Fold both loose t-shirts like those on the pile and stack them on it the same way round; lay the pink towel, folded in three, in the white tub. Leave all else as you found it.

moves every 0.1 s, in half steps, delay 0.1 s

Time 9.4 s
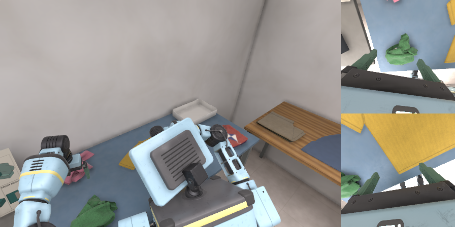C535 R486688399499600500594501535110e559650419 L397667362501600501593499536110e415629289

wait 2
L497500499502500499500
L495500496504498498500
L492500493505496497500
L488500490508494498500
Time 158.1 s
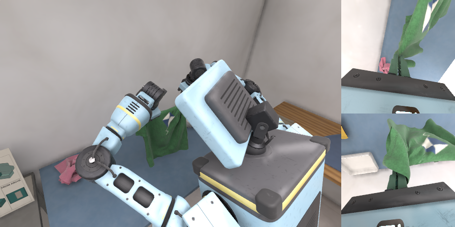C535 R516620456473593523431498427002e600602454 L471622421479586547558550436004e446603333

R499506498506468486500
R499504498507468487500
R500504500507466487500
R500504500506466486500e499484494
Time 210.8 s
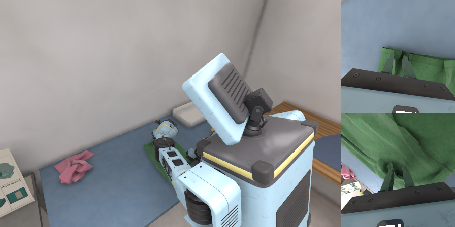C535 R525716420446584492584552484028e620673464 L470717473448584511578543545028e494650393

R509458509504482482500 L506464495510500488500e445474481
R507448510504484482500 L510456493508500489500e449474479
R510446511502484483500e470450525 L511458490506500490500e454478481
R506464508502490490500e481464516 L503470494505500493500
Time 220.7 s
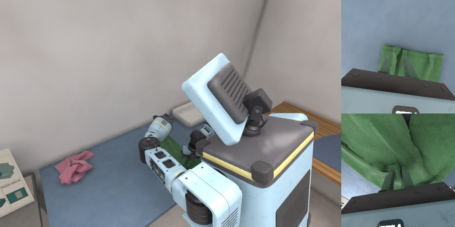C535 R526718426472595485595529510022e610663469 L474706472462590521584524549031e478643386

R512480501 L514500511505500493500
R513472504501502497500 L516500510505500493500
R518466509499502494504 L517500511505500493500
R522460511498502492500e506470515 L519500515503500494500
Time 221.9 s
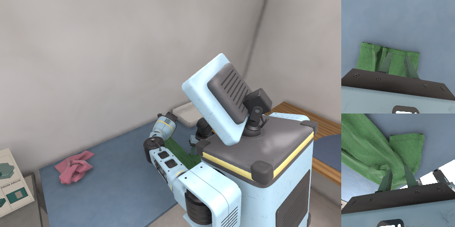C535 R540703434483598487598518503033e619654475 L487706482475591532586506551034e484646389

R535500524502506495500 L532500522504500495500
R538500525503506494500 L534500523505500493500
R540500529503506494500e538484503 L533500525505500493500
R540500529502506495500e540482504 L533500525505500493500
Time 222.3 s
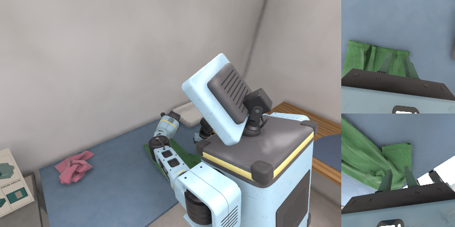C535 R547703439486598490599514499033e626652475 L494706486479591535586500551034e490647392

R537500528502506495500 L534500523506500495500
R525502518 L521502514
hold
hold
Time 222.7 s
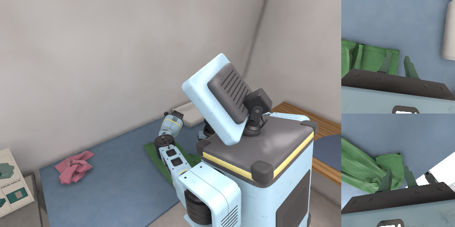C535 R555704445489599491599511495033e633649476 L501706491482591538586496551034e496647395

L500500500
R498500501500498500500
R495500503501486502500
R491500505503472501500 L502502499501500502500
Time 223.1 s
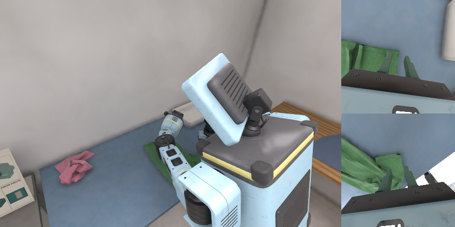C535 R555704445489599491599510496033e633649476 L501706491482591538586495551034e496647395

R489502506503466501500 L502502499502500504500
R490504507503464501500 L500504500502498504500
R492506506502464499500 L500504500
R492506506502464499500 L502506499499498503500
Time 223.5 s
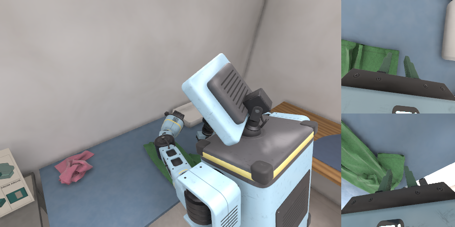C535 R553704446490599491597511520033e631649476 L501707491480590539586497551034e496647395

R491508505501464502500 L502506499500500504500
R491508505501464502500 L503506501502500504500e503496501
R494508505503464501500 L500506500502498504500
R494510505503466501500 L500506500502498504500
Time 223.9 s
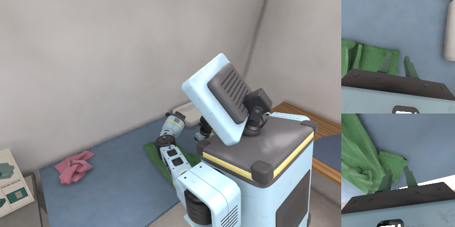C535 R551706447493599490588511545033e629649476 L501708491478589539586498552034e497647395

R493512504503466501500 L500510500
R493512504503464501500e488494502 L500510500502500504500
R496512505503464501500 L500510500500498504500
R495512503503464501500 L502510499
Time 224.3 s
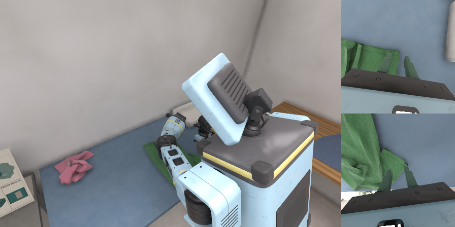C535 R549708448495599490573511567033e626648476 L501710491475588540585500552034e497648395

R495514503503464501500 L503510501501498502500
R495514503501466502500 L500512500502498504500
R496516502500466500500 L500512500502500504500
R499516503502464499500 L500512500502500504500
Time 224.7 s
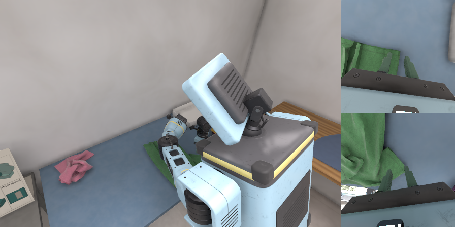C535 R548711449496600491553510584033e624649476 L501712491473588540584502554034e499649395

R499516503503464501500 L500512500502498504500
R498516501503464501500 L500512500502498504500
R498516501503466501500 L500512500
R498516501503468501500 L502514499499500503500
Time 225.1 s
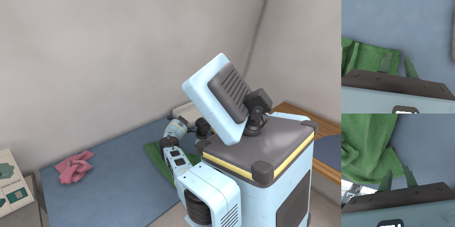C535 R548714449498600492528508596033e622649476 L501715491470586541584503554034e501650395

R500520500501480502500 L502516499
R500522500500492500500e496504500 L503518501501500502500
R500526500e496504500 L498520501
R500526500 L498520501
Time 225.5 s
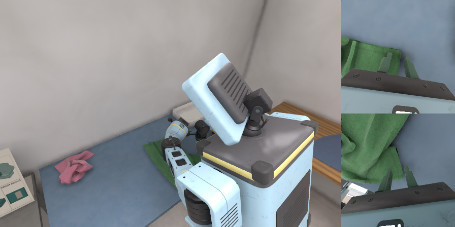C535 R548719449499600493512508599033e621651476 L502718491469586541584504555034e503652395

R500516500 L500512500
L502506499
hold
hold
